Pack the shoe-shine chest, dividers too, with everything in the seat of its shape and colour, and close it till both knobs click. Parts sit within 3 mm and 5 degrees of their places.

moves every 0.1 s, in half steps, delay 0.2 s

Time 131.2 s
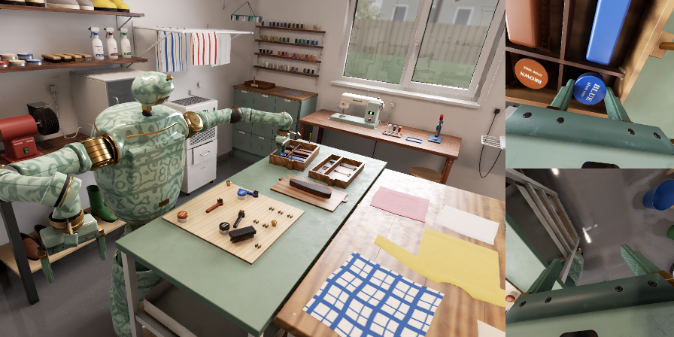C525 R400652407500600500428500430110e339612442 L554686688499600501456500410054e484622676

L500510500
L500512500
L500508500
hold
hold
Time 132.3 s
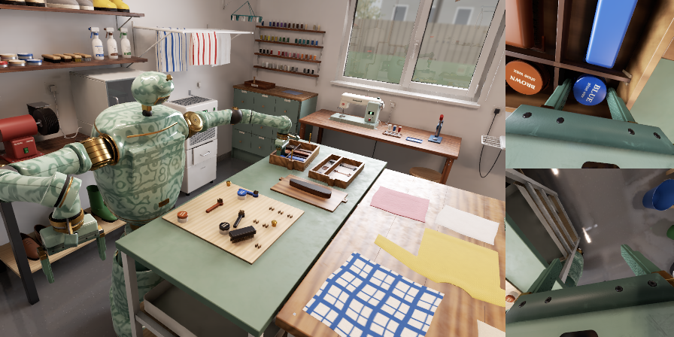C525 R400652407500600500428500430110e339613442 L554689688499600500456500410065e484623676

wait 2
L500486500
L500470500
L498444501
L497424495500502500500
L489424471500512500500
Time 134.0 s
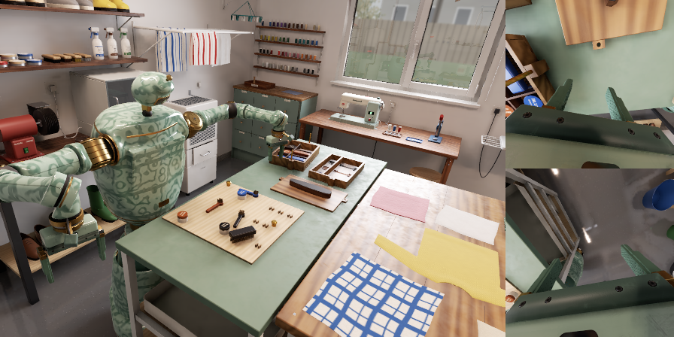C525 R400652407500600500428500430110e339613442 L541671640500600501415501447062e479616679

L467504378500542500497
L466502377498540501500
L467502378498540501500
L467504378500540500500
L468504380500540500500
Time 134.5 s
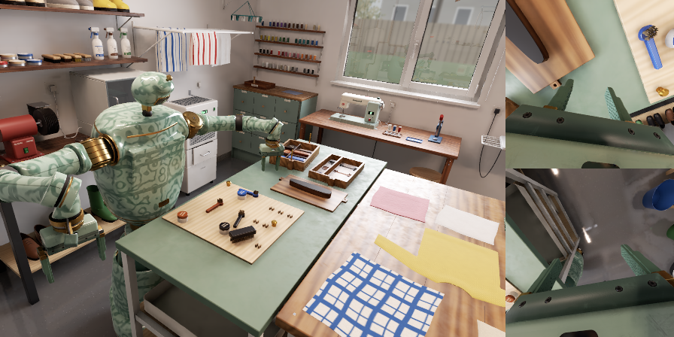C525 R400652407500600500428500430110e339613442 L532672603500600501401500487059e495633663

L467502378500540500500
L467502381498540501500
L465502380498540501500
L465502380500538500497
L468502380499538498497e519502393
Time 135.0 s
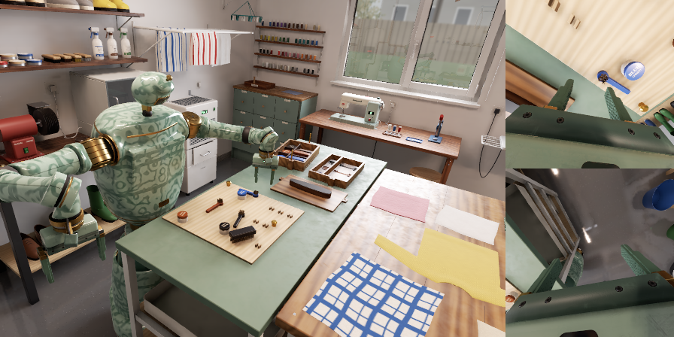C525 R400652407500600500428500430110e339613442 L523673569499600501403499525059e507639636

L467502378497540500500e512496390
L467502381498540501500
L468502380497540500500
L467504378497540500500
L467504378497540500497
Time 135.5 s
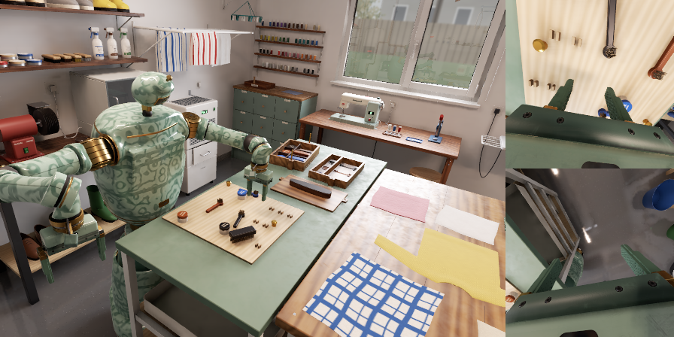C525 R400652407500600500428500430110e339613442 L514673536500600501419499559057e509639605

L467502378497540500500
L471502383497538500500
L473506397497532500500
L477510413497526500500
L485514442497518500500
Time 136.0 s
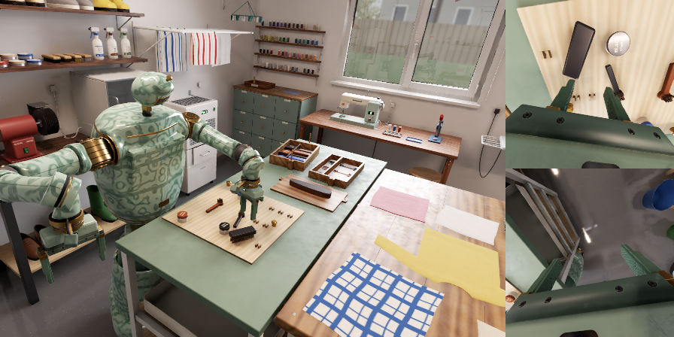C525 R400652407500600500428500430110e339613442 L505674504499600501445499584054e497639573

L493516470497512500500
L499512491
L502506499
hold
hold
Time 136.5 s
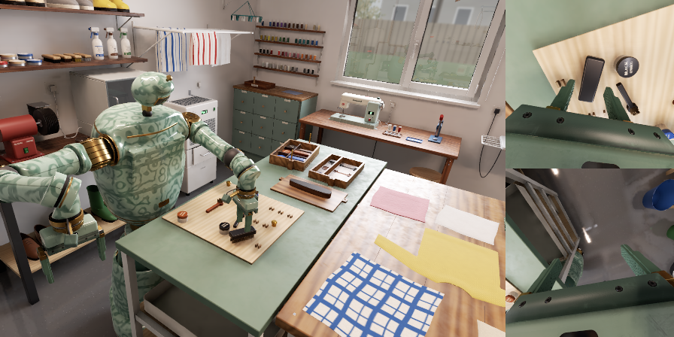C525 R400652407500600500428500430110e339613442 L503677496499600501454499589054e490639565

hold
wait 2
L498510501
L498520501
L498532501
L498538501
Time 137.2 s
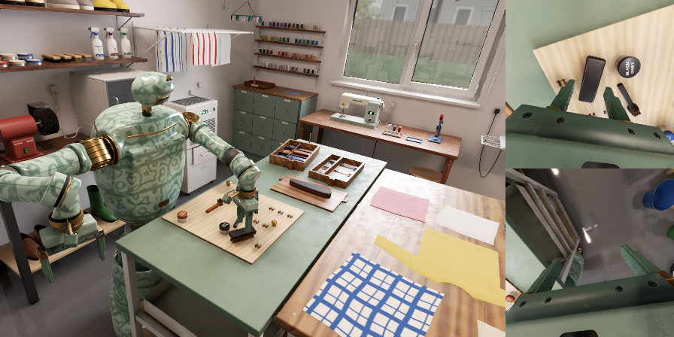C525 R400652407500600500428500430110e339613442 L503679496500600500454500589054e490641565

L498532501
L500522503
hold
hold
L500498500
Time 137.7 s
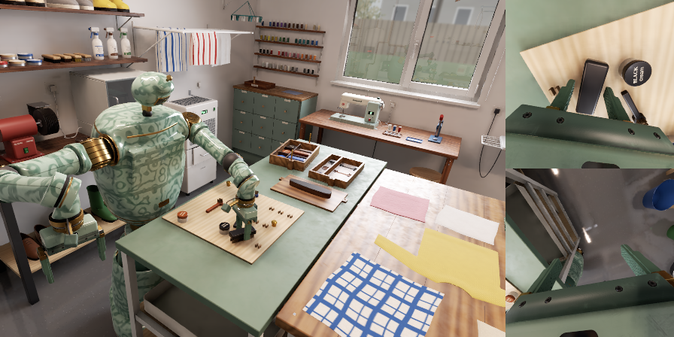C525 R400652407500600500428500430110e339613442 L503687496499600500454499589054e489645566

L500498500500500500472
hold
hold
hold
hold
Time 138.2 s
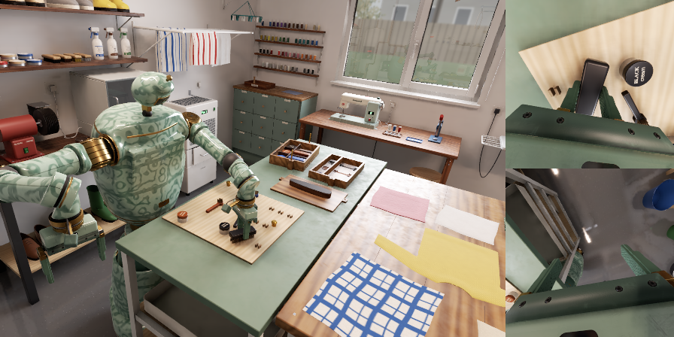C525 R400652407500600500428500430110e339613442 L503687496499600500454499589035e489645566

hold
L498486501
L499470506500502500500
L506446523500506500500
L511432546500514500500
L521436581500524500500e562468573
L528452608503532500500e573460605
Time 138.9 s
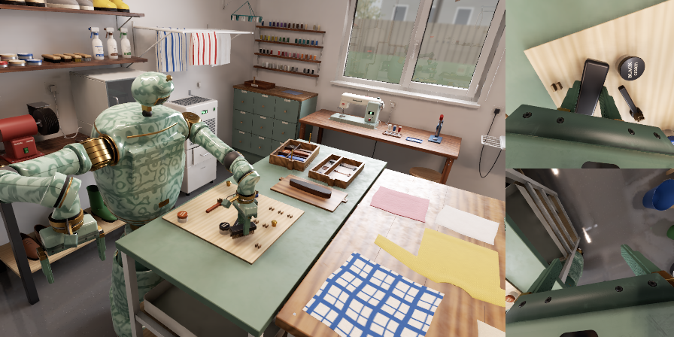C525 R400652407500600500428500430110e339613442 L504678499500600500457500590036e494641570

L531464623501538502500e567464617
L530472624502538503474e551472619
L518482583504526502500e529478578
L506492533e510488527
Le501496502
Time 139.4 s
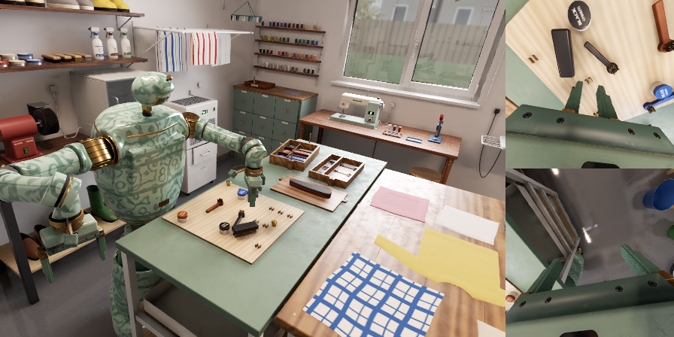C525 R400652407500600500428500430110e339613442 L511667527501600499486501599003e509634598

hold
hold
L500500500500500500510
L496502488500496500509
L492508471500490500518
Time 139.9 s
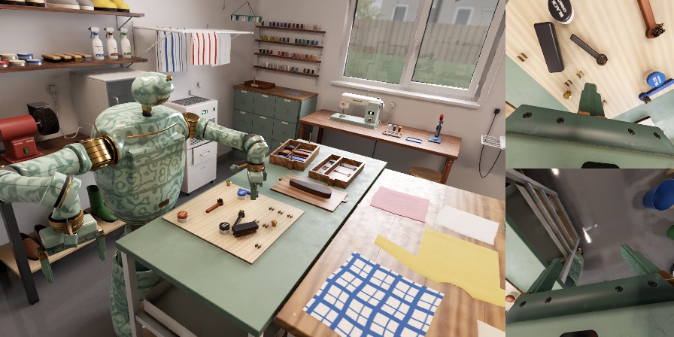C525 R400652407500600500428500430110e339613442 L511667529500600501488499599000e509633598

L486516446500480500500
L480522424498472501528
L477528413497468500500
L478530418499470498507
L484528443499480498500
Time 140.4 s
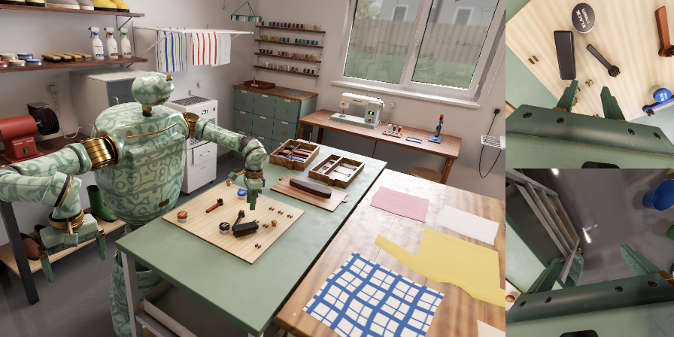C525 R400652407500600500428500430110e339613442 L509670517499600501475499597048e506634587

L491522470497488500500
L497514490497494500500
hold
hold
hold
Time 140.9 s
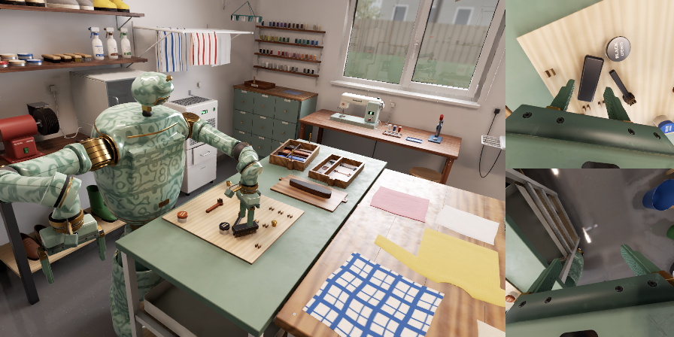C525 R400652407500600500428500430110e339613442 L505677504500600500458500591055e499636575

hold
L499508498
L499520498
L497532500e492528499
L498538501
L500532500
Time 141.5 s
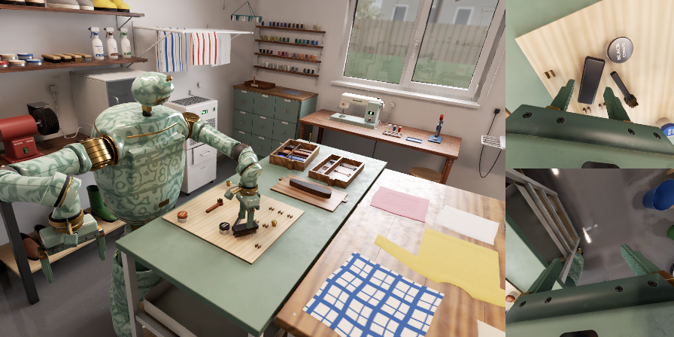C525 R400652407500600500428500430110e339613442 L505679504500600500459500591055e499638575

L500520500
hold
L498502501
hold
L501500502500500500471
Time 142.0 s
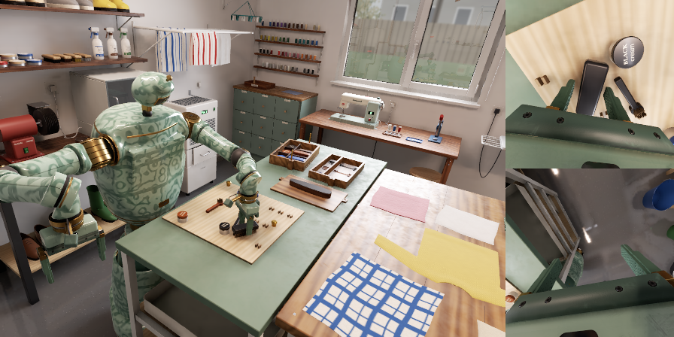C525 R400652407500600500428500430110e339613442 L505686504500600500459500591055e497643575

hold
hold
L498498501
hold
hold
hold
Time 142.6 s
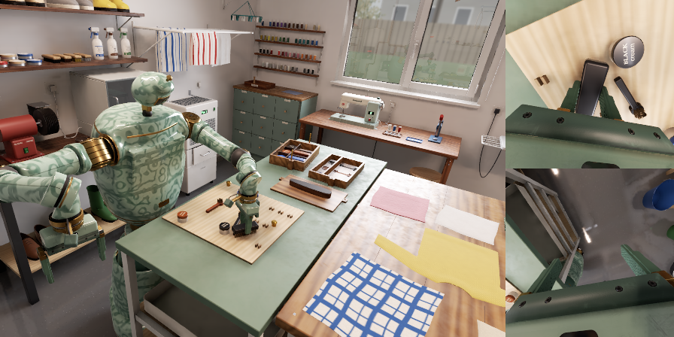C525 R400652407500600500428500430110e339613442 L505687504500600500459500591035e497643575

L500486500
L498470501
L499456506
L502446513500502500500
L511444543500514500500
L520448579501526502500
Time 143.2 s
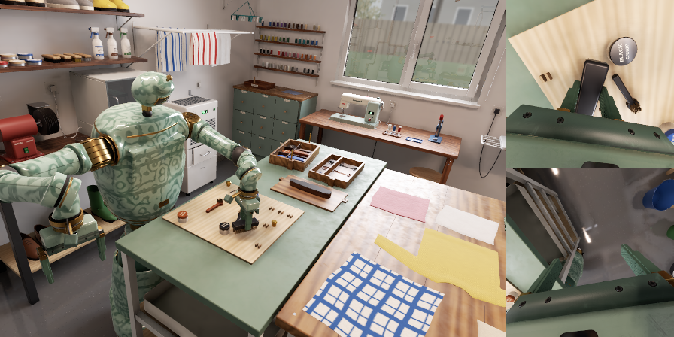C525 R400652407500600500428500430110e339613442 L505680505500600500459500591035e499638576

L527458606501534502500
L529468619503538500500
L530472624503540500500
L531472625503540500500
L531474625503540500500e513478618
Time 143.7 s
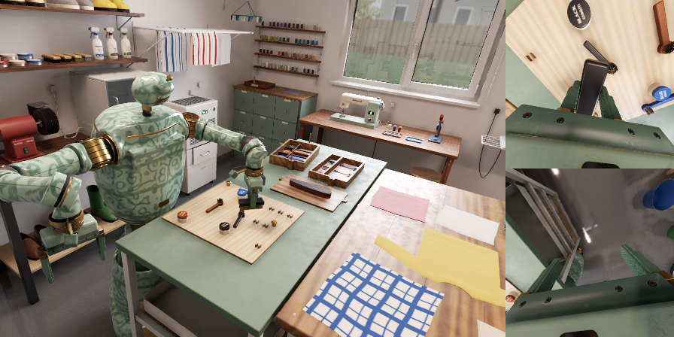C525 R400652407500600500428500430110e339613442 L512668529500600499485501599035e510633602

L531474625503542500500e503472621
L531472623501542502500e492468616
L531472623501540502500e483474613
L528476611503536500500e478478597
L523478594502530499500e475478582
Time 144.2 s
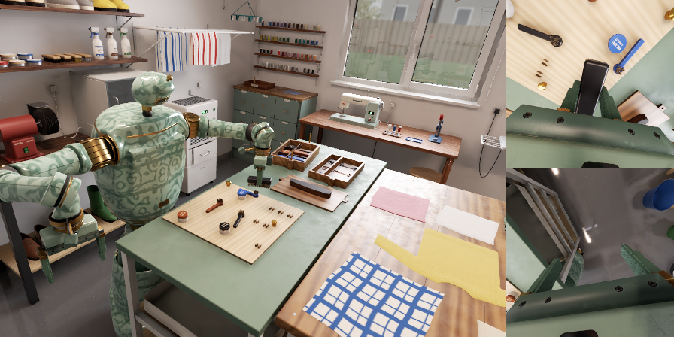C525 R400652407500600500428500430110e339613442 L519661559500600499520501598035e511628628

L516484567502520499500
L509490540501512502500
L504496516501506502500
L502500506
hold
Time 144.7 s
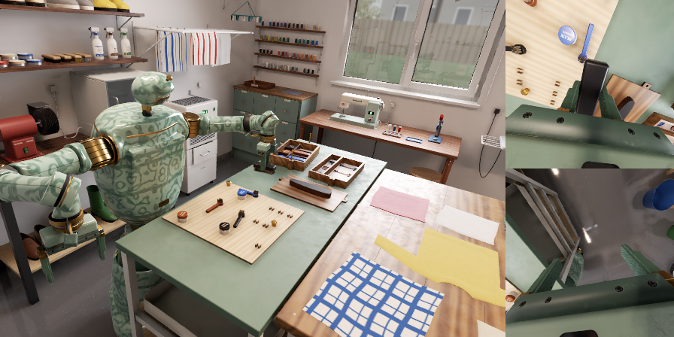C525 R400652407500600500428500430110e339613442 L525656581500600500543500590035e505624647

hold
hold
L500498500 B500504500
B500510500
B499517500
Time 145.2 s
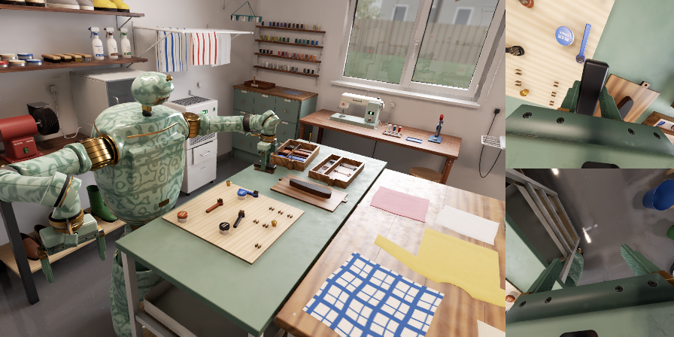C525 R400652407500600500428500430110e339613442 L525656582500600500543500590035e505624648

B499524500
B499530500
B499537499
B498542499
B498548500
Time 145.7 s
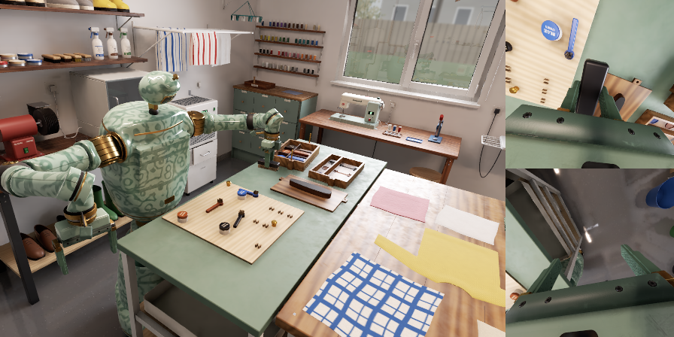C525 R406652417500600500428500430110e346613455 L532656592500600500543500590035e513624660

B498552500
B498556500
B498559500
B498560500
B497561499
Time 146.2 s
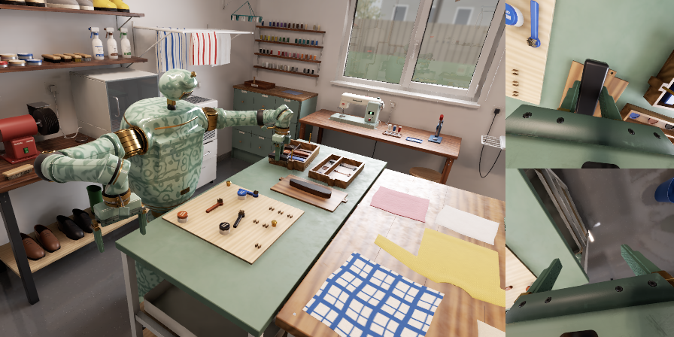C525 R419652438500600500428500431110e358613474 L545656613500600500543500590035e525624679

B497560499
B498561500
B498559500
B498556500
B498553500
